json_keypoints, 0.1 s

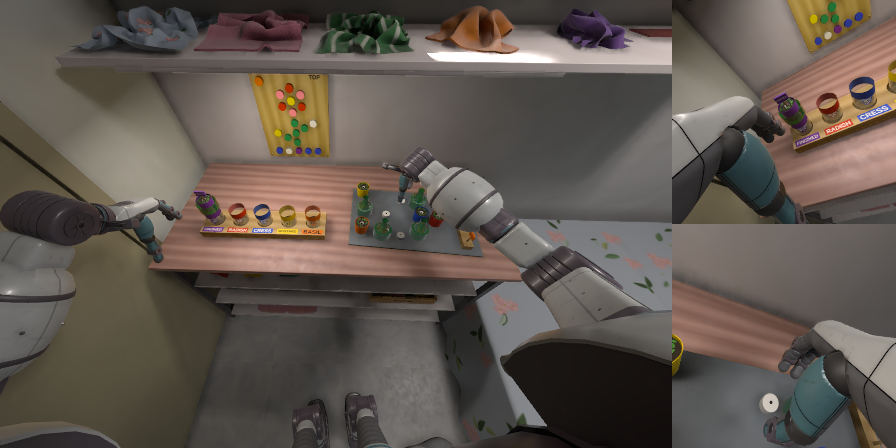R 752 -394 80, 0 0 -100, 82 -57 0, 70, tips 22 13 153, 34 102 155, 9 103 155. L 551 414 220, 0 0 -100, -100 0 0, 119, tips 21 14 152, 34 -130 154, 9 -130 154. Base. Head -8 53. Camera 122 -11 745, 60 -9 -80, -15 -99 0
{"right": {"points": [752.7, -393.8, 199.7, 715.3, -368.3, 79.9, 789.3, -419.2, 79.6], "thumb": [21.9, 12.6, 153.1], "index": [33.7, 102.4, 154.8], "middle": [9.1, 103.3, 154.8]}, "left": {"points": [551.0, 414.1, 340.3, 481.5, 414.0, 220.3, 620.5, 414.1, 220.3], "thumb": [21.3, 13.7, 151.9], "index": [33.7, -129.6, 153.7], "middle": [8.7, -130.1, 154.5]}, "base": [0.0, 0.0, 0.000], "head": [-0.148, 0.921]}

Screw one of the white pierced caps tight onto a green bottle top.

{"right": {"points": [752.7, -397.7, 197.7, 715.9, -371.5, 77.8, 789.5, -423.6, 77.7], "thumb": [22.0, 12.1, 153.0], "index": [33.7, 102.6, 154.8], "middle": [9.0, 103.3, 154.7]}, "left": {"points": [550.8, 414.4, 339.8, 481.2, 414.4, 219.8, 620.2, 414.4, 219.7], "thumb": [21.3, 13.5, 151.9], "index": [33.0, -129.5, 153.6]}, "base": [0.1, 0.0, 0.000]}
